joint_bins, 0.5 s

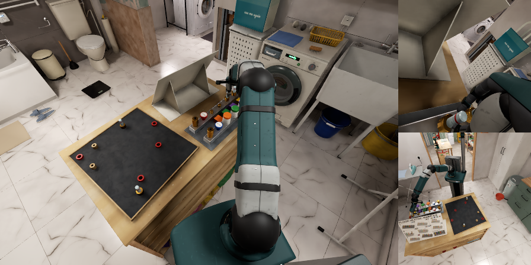R joints 23 55 69 19 0, 739 -265 106, 0 0 -100, 92 -38 0, 10, tips 13 29 123, 19 63 125, 6 45 69. Torso joints 713. Base. Head -18 52. Camera 12 149 778, 59 -19 -79, -31 -95 0

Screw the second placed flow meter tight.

128 128 128 128 128 0 134 143 125 126 112 123 128 128 128 128 128 128 128 128 128
